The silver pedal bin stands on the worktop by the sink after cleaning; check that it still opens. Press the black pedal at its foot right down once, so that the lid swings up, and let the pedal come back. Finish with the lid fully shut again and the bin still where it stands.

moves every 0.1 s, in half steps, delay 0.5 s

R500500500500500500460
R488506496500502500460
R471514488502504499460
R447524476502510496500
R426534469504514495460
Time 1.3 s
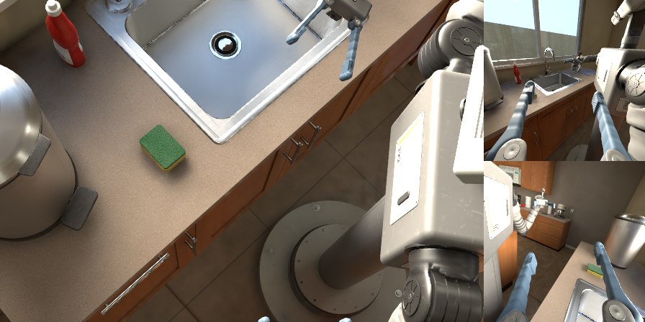C571 R559779397458507410416461537124e667765474 L544763269499507600599513500124e579832221

R409542461505518492460
R396546455506520491460
R391548451507524489460
R389548447510526489460
R389548447509528487461
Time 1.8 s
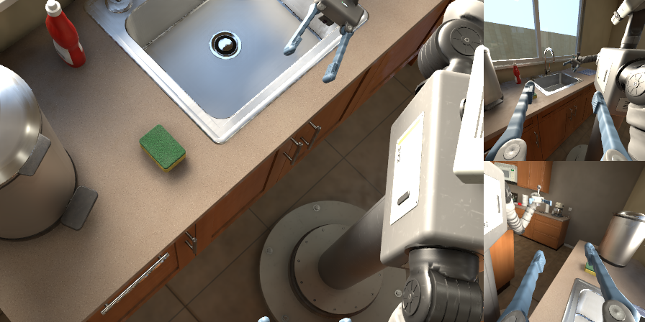C571 R550783394454509412417462540084e659765478 L544763269499507600599513500124e579832221

R388544446510528486500
R388542443510528486500
R389540440514530484500
R391540439514530481500
R391534436517532478500
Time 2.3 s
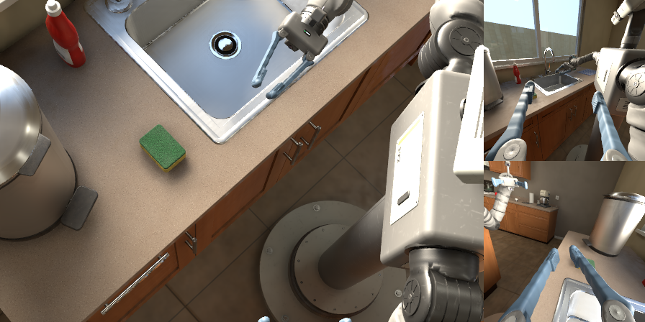C571 R526793383441517421421466552000e628764486 L544763269499507600599513500124e579832221

R394532432518532477500
R396530429522530474500
R398528427521530473500
R399526426521530470500
R403526424521530470500
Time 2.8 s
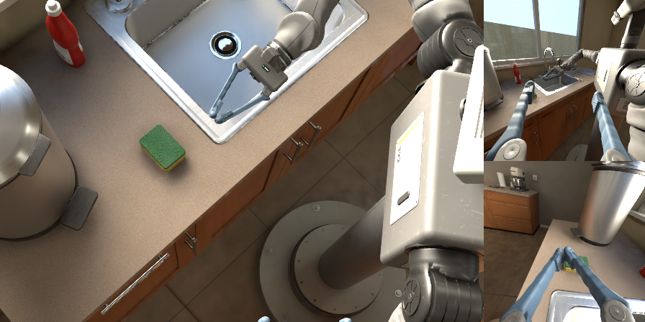C571 R501802370429532437430471565000e588757480 L544763269499507600599513500124e579832221

R403524422523528469500
R409522423521526470500
R416520427519524474500
R433516438515520479500
R447514450513516483500
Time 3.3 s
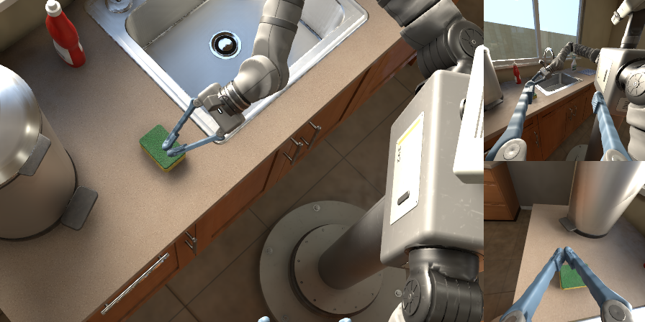C571 R478808354427556460439474575000e554738451 L544763269499507600599513500124e579832221

R463508464509510487500
R476506477505506492500
hold
R495502496
R499500498
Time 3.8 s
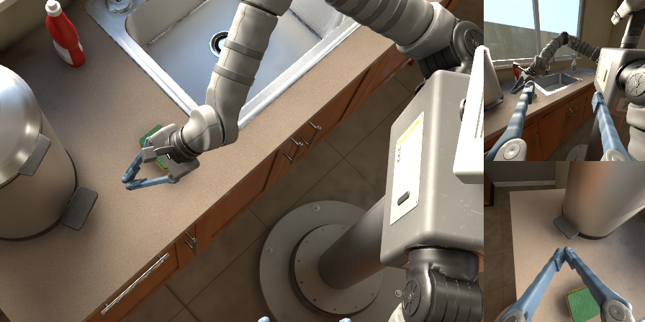C571 R460813339435574481447475581000e540726415 L544763269499507600599513500124e579832221

hold
hold
R479504497
R454508491
R429516485
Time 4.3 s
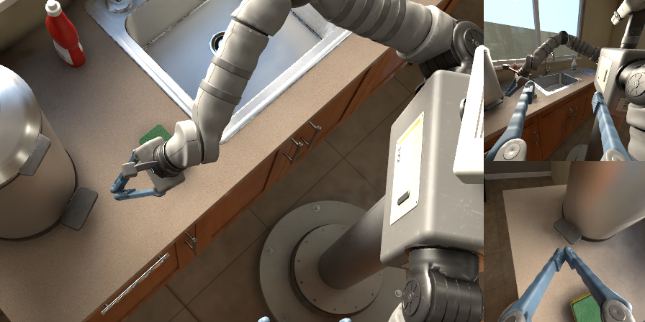C571 R457814336437576484449475582000e539727409 L544763269499507600599513500124e579832221

R418520483
R418528483
R427534485
R444536490
R464536492
R481536496
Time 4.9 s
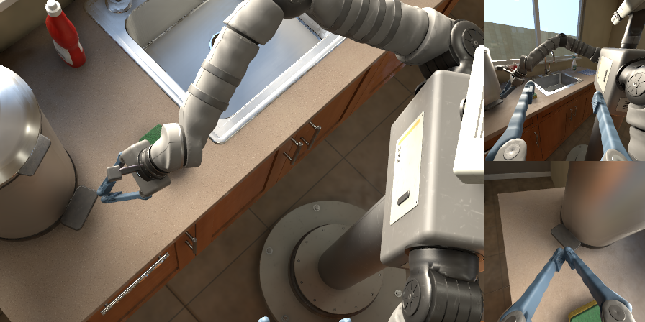C571 R447816334438576484449475582000e535734404 L544763269499507600599513500124e579832221

R493536497
R498536501e496516490
R500540500
R500548500
R500552500
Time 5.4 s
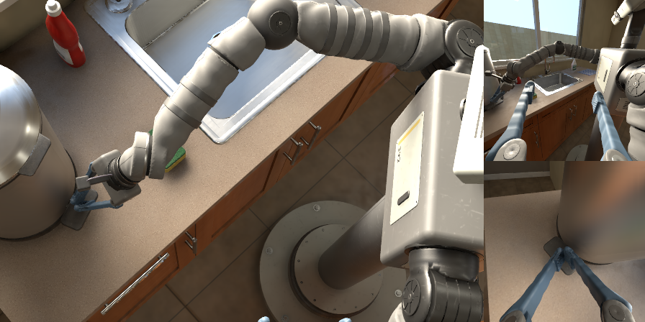C571 R435824332438576484449475582000e532746397 L544763269499507600599513500124e579832221

R500550500
R500546500
hold
hold
hold
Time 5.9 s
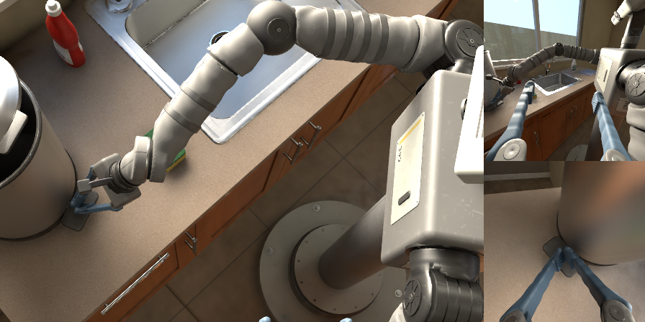C571 R435828332437576484449475582000e531748396 L545762269499507600599513500124e579832221

hold
R502504499
R502490499
R502476499
R500462500
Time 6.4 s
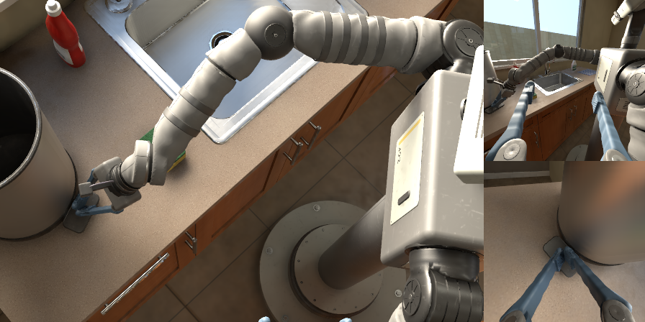C571 R435832332437576484449475582000e531751396 L544763269499507600599513500124e579832221

R500458500
R503458501
R515452505e507458512
R531446509e514442522
R555444515
